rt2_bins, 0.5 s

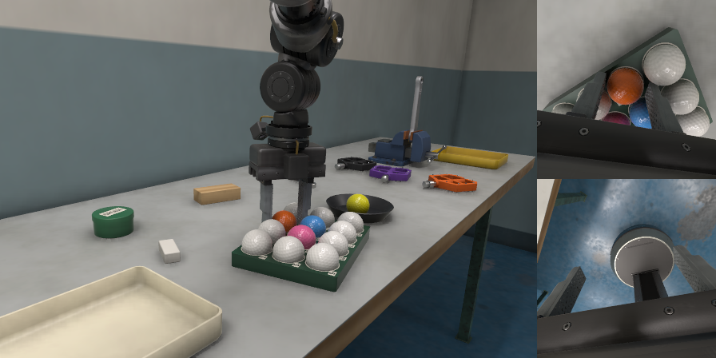R 456 38 229, 0 0 -100, 0 -100 0, 110. L 609 423 33, 0 0 -100, 25 -97 0, 50. Camera -5 511 258, 96 -9 -25, -9 -100 3

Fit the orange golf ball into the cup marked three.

0 128 128 128 128 128 128 0 126 128 165 128 128 128 139
